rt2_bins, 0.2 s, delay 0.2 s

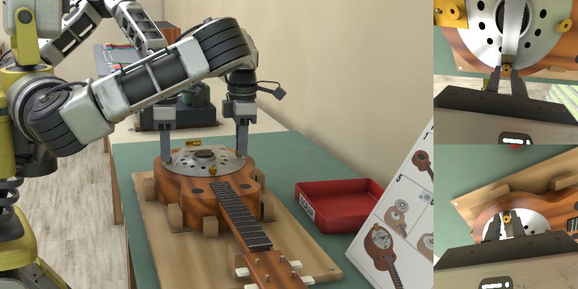R 478 -121 99, 0 0 -100, -39 -92 0, 23. L 306 -71 99, 0 0 -100, -39 -92 0, 23. Base. Camera -145 -1092 485, 47 82 -31, 87 -50 0

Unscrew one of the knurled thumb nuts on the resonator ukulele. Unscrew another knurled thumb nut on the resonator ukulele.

0 127 127 128 128 128 86 202 129 129 128 128 128 86 202 128 128 128
